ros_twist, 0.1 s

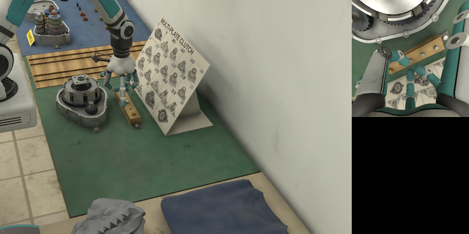R 505 195 884, -1 -1 -100, 100 7 -1, 16, tips 0 -16 133, 111 -36 131, 9 13 132, -9 13 132, -113 -36 129. Base. Camera 62 -1268 1859, 34 74 -58, 92 -38 6

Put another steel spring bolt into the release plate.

twist: {linear: {x: 0.058, y: -0.023, z: -0.063}, angular: {x: 0.06, y: -0.03, z: -0.16}}
gripper: {position: 0.016}
thumb: {thumb_x: 0.000, thumb_y: 0.000, thumb_z: 0.000}
index: {index_x: 0.000, index_y: 0.000, index_z: 0.000}
middle: {middle_x: 0.000, middle_y: 0.000, middle_z: 0.000}
ring: {ring_x: 0.000, ring_y: 0.000, ring_z: 0.000}
little: {little_x: 0.000, little_y: 0.000, little_z: 0.000}
cmd_vel: {linear: {x: 0.000, y: 0.000}, angular: {z: 0.00}}
